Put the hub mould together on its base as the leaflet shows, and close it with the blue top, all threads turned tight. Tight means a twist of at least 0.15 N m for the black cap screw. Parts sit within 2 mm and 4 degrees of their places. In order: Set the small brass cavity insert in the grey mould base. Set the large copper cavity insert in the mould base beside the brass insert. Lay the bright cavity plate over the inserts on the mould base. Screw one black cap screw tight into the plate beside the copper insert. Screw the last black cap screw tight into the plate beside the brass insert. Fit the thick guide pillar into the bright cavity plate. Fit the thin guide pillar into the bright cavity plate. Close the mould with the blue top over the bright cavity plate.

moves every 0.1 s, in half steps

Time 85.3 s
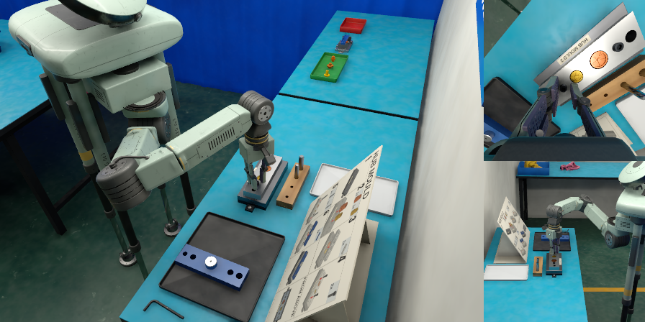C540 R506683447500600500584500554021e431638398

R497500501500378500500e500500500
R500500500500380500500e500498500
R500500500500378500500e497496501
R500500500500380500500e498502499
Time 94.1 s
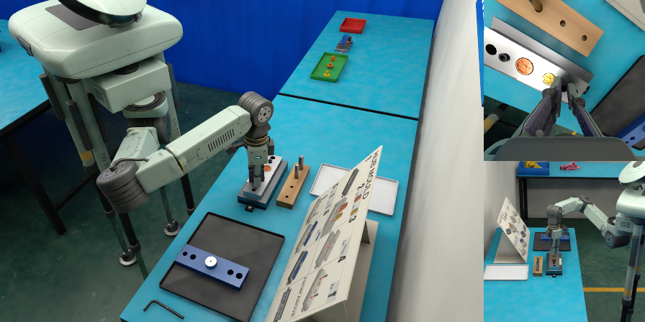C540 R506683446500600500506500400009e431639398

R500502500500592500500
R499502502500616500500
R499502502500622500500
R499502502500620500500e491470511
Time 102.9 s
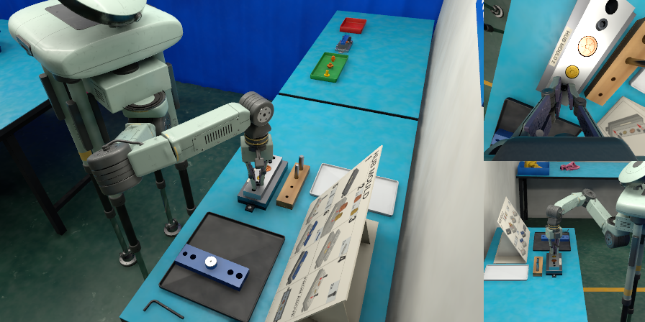C540 R506684446500600500600500498011e428628401

R501504503500570500500e501514494
hold
hold
hold
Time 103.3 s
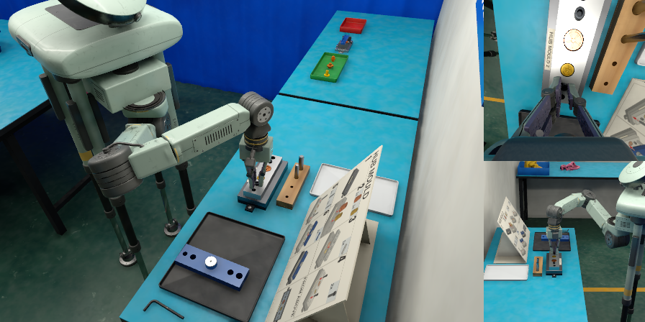C540 R506684446500600500597500476011e428630400

R502502504501500498515
hold
hold
R500500500
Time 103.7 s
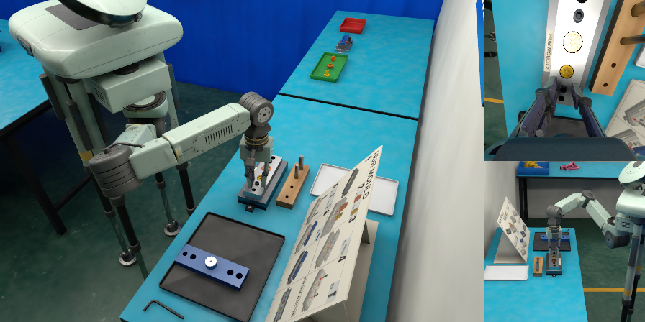C540 R506684447500600500597500476026e428630400

hold
hold
R502484501500500500506
R507466504
R526456518500496500500
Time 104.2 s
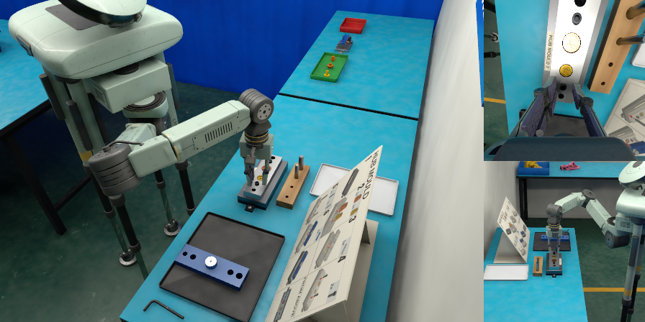C540 R507681447501600500597499476031e429628401

R548458533500490500500
R570466546499486502500e590482521
R580476553500482500500
R586488556500480500500
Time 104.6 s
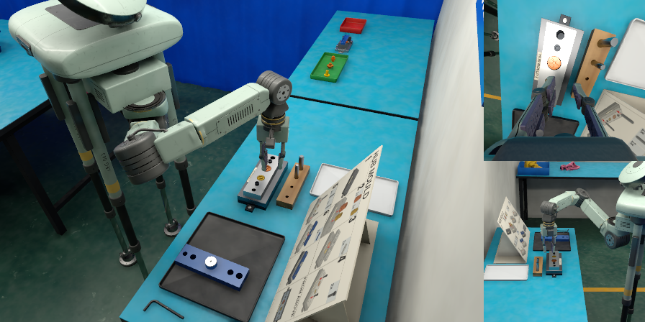C540 R520673456500600500599500486032e445624405

R584494555500482500500
R581500555500484500500
R573506550501486498500
R555512537
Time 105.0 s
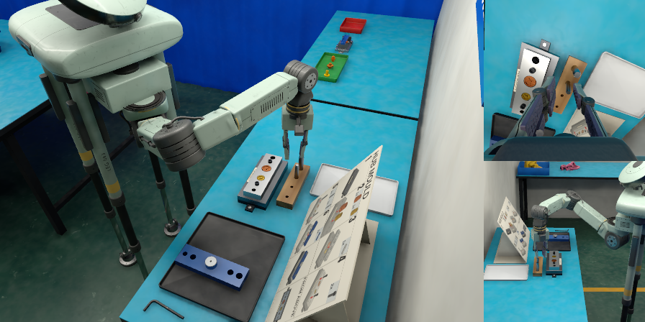C540 R536673467499600500600501497032e464623414

R536516521
R516512507
hold
hold
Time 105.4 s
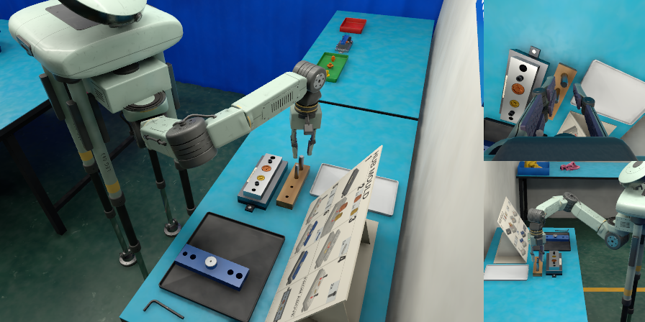C540 R541675470500600500600500498032e469624416

hold
R501512503500498500497
R501522503e506518494
R500528500
